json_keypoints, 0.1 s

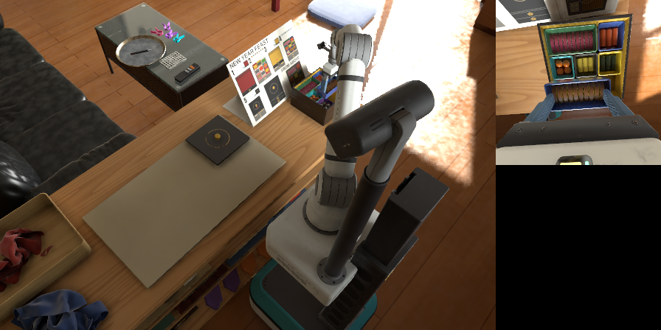R 430 -482 171, 0 0 -100, 1 -100 0, 94. Base. Camera -212 643 1308, 42 -41 -81, -70 -71 0
{"arm": {"points": [430.4, -481.7, 290.6, 429.8, -424.5, 170.6, 431.0, -538.9, 170.6]}, "base": [0.0, 0.0, 0.000]}

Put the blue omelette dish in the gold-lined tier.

{"arm": {"points": [417.7, -520.4, 284.2, 417.1, -461.7, 163.9, 418.1, -580.6, 164.6]}}
